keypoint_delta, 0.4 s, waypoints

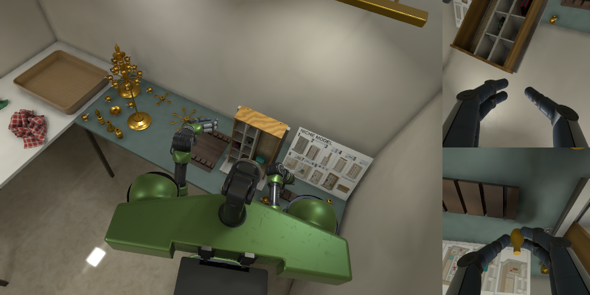R 451 1410 727, 16 95 28, -95 7 29, 15, tips 0 -17 145, 12 15 146, -12 16 147. L 22 1013 831, 73 28 62, -68 33 66, 27, tips 0 23 146, 12 -21 147, -12 -21 147. Base. Camera 2276, 5 83 56, 100 -6 0

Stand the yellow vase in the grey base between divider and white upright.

R369498501480502504508499496t500505498i500497499m500495499 L500500500497501503503498497t500500500i500500500m500500500 B500500500
